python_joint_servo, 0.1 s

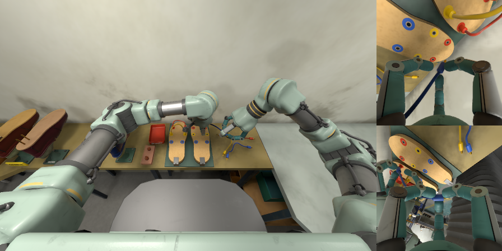R joints 56 46 -43 122 127 -114 -81, 422 -152 158, 3 46 -89, -99 -7 -7, 14, tips 0 -16 132, 13 7 132, -13 7 131. L joints 75 5 -82 97 88 -117 13, 535 -64 100, 44 -4 -90, 35 93 13, 24, tips 0 19 133, 18 -10 132, -17 -10 133. Torso joints 370. Base. Head 0 49. Camera 104 -2 582, 66 0 -75, 0 -100 0
right.servo_j([0.973, 0.804, -0.756, 2.127, 2.222, -1.994, -1.417])
right.gripper.move(0.014)
right.move_thumb(0.000, -0.016, 0.132)
right.move_index(0.013, 0.007, 0.132)
right.move_middle(-0.013, 0.007, 0.131)
left.servo_j([1.307, 0.096, -1.431, 1.694, 1.544, -2.036, 0.234])
left.gripper.move(0.024)
left.move_thumb(0.000, 0.019, 0.133)
left.move_index(0.018, -0.010, 0.132)
left.move_middle(-0.017, -0.010, 0.133)
torso.move(0.370)
base.move(0.000, 0.000, 0.000)
head.move(0.001, 0.849)

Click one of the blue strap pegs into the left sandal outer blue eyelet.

right.servo_j([0.972, 0.805, -0.754, 2.127, 2.222, -1.993, -1.419])
right.gripper.move(0.000)
right.move_thumb(0.000, -0.014, 0.130)
right.move_index(0.010, 0.007, 0.130)
right.move_middle(-0.007, 0.005, 0.128)
left.servo_j([1.344, 0.040, -1.505, 1.644, 1.582, -2.120, 0.327])
left.gripper.move(0.016)
left.move_thumb(0.000, 0.015, 0.133)
left.move_index(0.014, -0.007, 0.132)
left.move_middle(-0.013, -0.007, 0.133)
